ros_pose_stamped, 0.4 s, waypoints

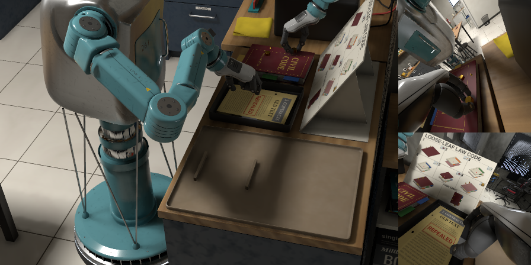R 436 -21 103, 2 33 -94, 100 -6 0, 37, tips 15 11 124, 15 82 126, 6 43 74. L 517 324 48, 0 1 -100, 89 47 0, 14, tips 16 -32 124, 24 -62 125, 6 -60 124. Base. Camera 806 -1446 1143, -27 73 -63, 95 30 -5
right_pose: {position: {x: 0.4361, y: -0.0208, z: 0.1034}, orientation: {x: -0.717, y: -0.677, z: -0.123, w: 0.113}}
right_gripper: {position: 0.0367}
right_thumb: {thumb_x: 0.0154, thumb_y: 0.0111, thumb_z: 0.1244}
right_index: {index_x: 0.0154, index_y: 0.0821, index_z: 0.1256}
right_middle: {middle_x: 0.0064, middle_y: 0.0435, middle_z: 0.0741}
left_pose: {position: {x: 0.5165, y: 0.3237, z: 0.0478}, orientation: {x: -0.517, y: -0.856, z: -0.002, w: 0.002}}
left_gripper: {position: 0.0139}
left_thumb: {thumb_x: 0.0160, thumb_y: -0.0324, thumb_z: 0.1238}
left_index: {index_x: 0.0244, index_y: -0.0622, index_z: 0.1253}
left_middle: {middle_x: 0.0057, middle_y: -0.0604, middle_z: 0.1244}
base: {forward: 0.0000, left: 0.0000, turn_left: 0.000}

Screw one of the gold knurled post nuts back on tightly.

right_pose: {position: {x: 0.4361, y: -0.0210, z: 0.1031}, orientation: {x: -0.717, y: -0.677, z: -0.122, w: 0.113}}
right_gripper: {position: 0.0365}
right_thumb: {thumb_x: 0.0159, thumb_y: 0.0110, thumb_z: 0.1244}
right_index: {index_x: 0.0155, index_y: 0.0826, index_z: 0.1259}
right_middle: {middle_x: 0.0063, middle_y: 0.0436, middle_z: 0.0738}
left_pose: {position: {x: 0.5159, y: 0.3243, z: 0.0474}, orientation: {x: -0.094, y: -0.996, z: 0.001, w: 0.001}}
left_gripper: {position: 0.0155}
left_thumb: {thumb_x: 0.0163, thumb_y: -0.0318, thumb_z: 0.1237}
left_index: {index_x: 0.0245, index_y: -0.0633, index_z: 0.1253}
left_middle: {middle_x: 0.0057, middle_y: -0.0616, middle_z: 0.1243}
base: {forward: -0.0001, left: 0.0000, turn_left: 0.000}
